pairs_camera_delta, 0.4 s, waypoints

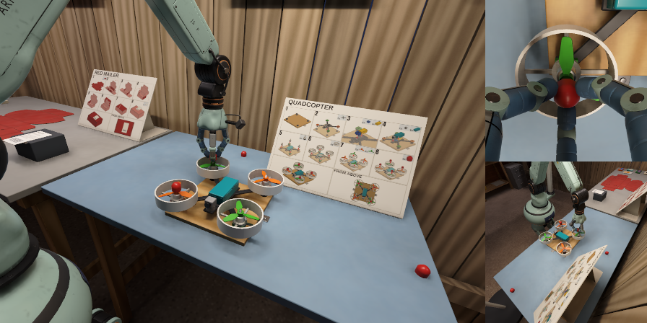R -94 -23 711, -6 89 45, -81 22 -55, 18, tips 0 -17 146, 15 9 146, -14 8 146. Base. Camera 406, 7 -89 -45

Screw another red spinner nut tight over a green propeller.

position x=+0 y=+8 z=+4 grip=-15 thumb thumb_x=+0 thumb_y=+15 thumb_z=-7 index index_x=-18 index_y=-11 index_z=-11 middle middle_x=+18 middle_y=-11 middle_z=-11 | base forward=+0 left=+0 turn_left=+0.0
